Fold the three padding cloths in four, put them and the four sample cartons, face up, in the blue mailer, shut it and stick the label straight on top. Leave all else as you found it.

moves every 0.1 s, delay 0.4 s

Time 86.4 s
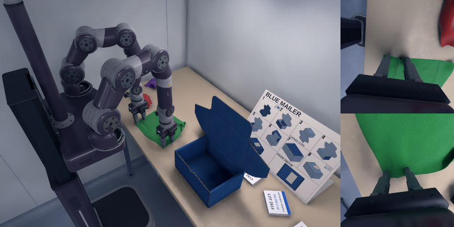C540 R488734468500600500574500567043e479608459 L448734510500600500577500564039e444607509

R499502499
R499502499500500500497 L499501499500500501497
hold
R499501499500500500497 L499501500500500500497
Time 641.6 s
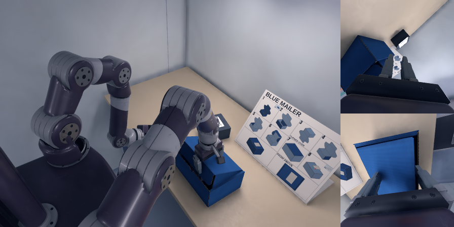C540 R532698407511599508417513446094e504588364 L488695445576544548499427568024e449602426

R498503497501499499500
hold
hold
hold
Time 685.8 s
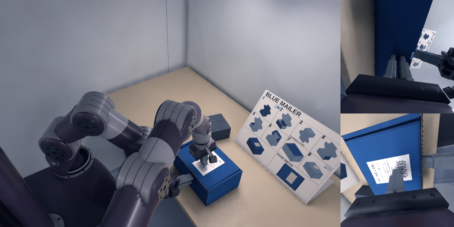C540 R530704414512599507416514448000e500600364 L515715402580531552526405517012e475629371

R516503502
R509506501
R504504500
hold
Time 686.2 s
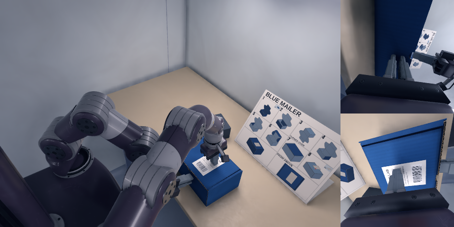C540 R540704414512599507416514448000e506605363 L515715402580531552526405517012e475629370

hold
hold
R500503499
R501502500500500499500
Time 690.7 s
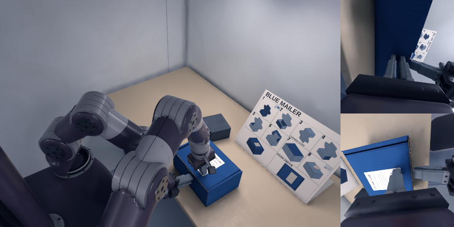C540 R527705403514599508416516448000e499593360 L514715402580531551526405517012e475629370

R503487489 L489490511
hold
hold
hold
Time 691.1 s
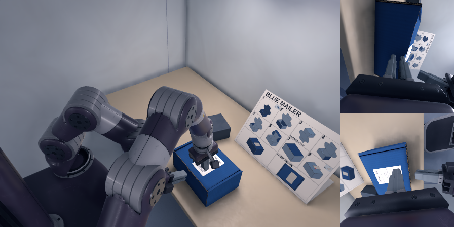C540 R528690397513599508416515448000e498582354 L507709404578536552529407520012e474623371

R502493493500500500540 L494495505500500501540
R506486486500500500540 L488490512499499502540
R509481480500500500540 L483485519498498502540
R511478475501500500540 L479482524498497503540
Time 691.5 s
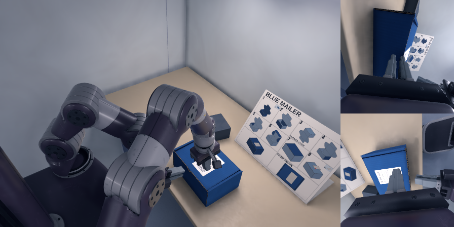C540 R528688396513599508416515448000e498579352 L506708406577536552530407521012e473620374

R512481472501503500533 L478480528497496504540
R511485471500506500500 L479480530496495504540
R511488471500507500500 L479480531496494504540
R511489472500507500500 L480481531496494504528
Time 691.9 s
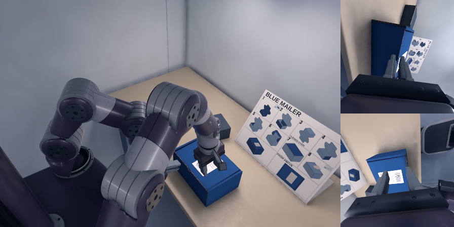C540 R531682389513599508416515448061e499575347 L501703413575540553532408523012e472615381

R511490472500507501500 L481481531497494504500
R510492471501507501500 L481480531497494504500
R509494471501507500500 L482480532496494504500
R509495473500507500500 L483482531496494504500
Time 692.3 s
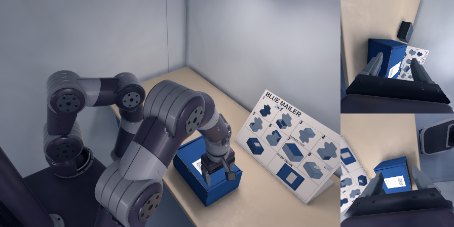C540 R536676378513599509412516454079e499568337 L492695425569547555536412530076e464601398

R507497478500506501500 L486485526497495504500
R504499484500504500500 L491489519498497503500
R502499491 L496494510499498501500
L498498502
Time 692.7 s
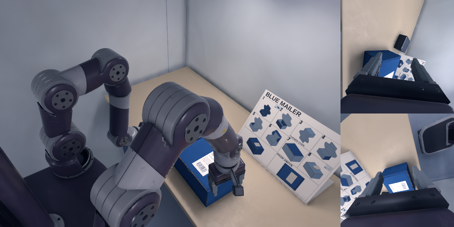C540 R541673364513599509407515465079e500564329 L484686441560555558539417539080e452587408

L499499499
hold
hold
hold
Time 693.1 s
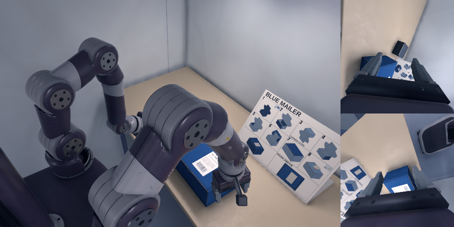C540 R542672359513599509406515470079e501562325 L480682448556559559540419543080e445580411

hold
hold
hold
hold
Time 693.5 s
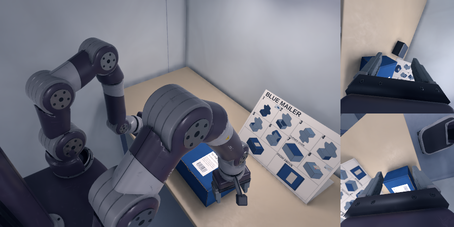C540 R542672359513599508406515470079e501562325 L480682448556559559540419543080e445580410

hold
hold
hold
hold
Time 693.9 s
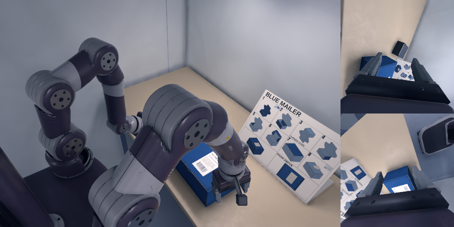C540 R542672359513599508406515470079e501562325 L480682448556559559540419543080e445580410

done
